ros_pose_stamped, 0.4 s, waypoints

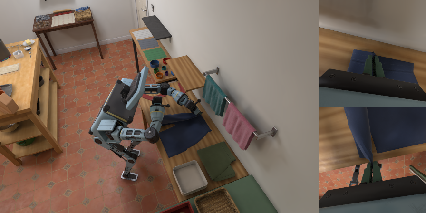R 396 25 958, 0 0 -100, 49 -87 0, 5. L 758 232 840, 53 31 -79, 50 -87 -1, 6. Base. Camera 671 -1112 2349, -15 66 -73, 98 18 -4
right_pose: {position: {x: 0.3964, y: 0.0251, z: 0.9582}, orientation: {x: 0.967, y: 0.256, z: 0.000, w: 0.002}}
right_gripper: {position: 0.0048}
left_pose: {position: {x: 0.7578, y: 0.2325, z: 0.8398}, orientation: {x: -0.915, y: -0.243, z: -0.311, w: 0.088}}
left_gripper: {position: 0.0056}
base: {forward: 0.0000, left: 0.0000, turn_left: 0.000}

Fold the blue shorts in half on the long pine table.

right_pose: {position: {x: 0.3963, y: 0.0249, z: 0.9584}, orientation: {x: 0.967, y: 0.256, z: 0.000, w: 0.002}}
right_gripper: {position: 0.0063}
left_pose: {position: {x: 0.7579, y: 0.2324, z: 0.8400}, orientation: {x: -0.915, y: -0.243, z: -0.311, w: 0.088}}
left_gripper: {position: 0.0073}
base: {forward: 0.0317, left: -0.0572, turn_left: 0.002}
